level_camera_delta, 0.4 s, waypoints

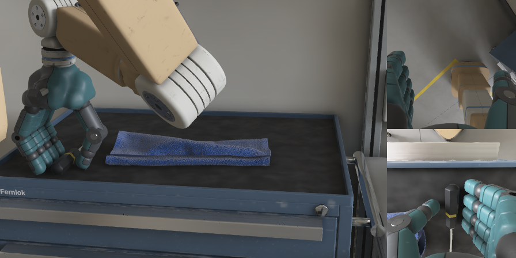R -258 379 988, -4 100 1, -98 -4 20, 44, tips 0 -36 180, 43 34 184, 14 34 184, -14 34 184, -43 34 184. L -932 309 862, 0 100 0, 83 0 57, 156, tips 0 97 180, 43 -93 183, 14 -93 183, -14 -93 183, -43 -93 183. Camera 407, -1 32 95, 100 3 0

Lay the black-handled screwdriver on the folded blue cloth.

R500500500500500500490t500505500i500495500m500495500r500495500l500495500 L500500500
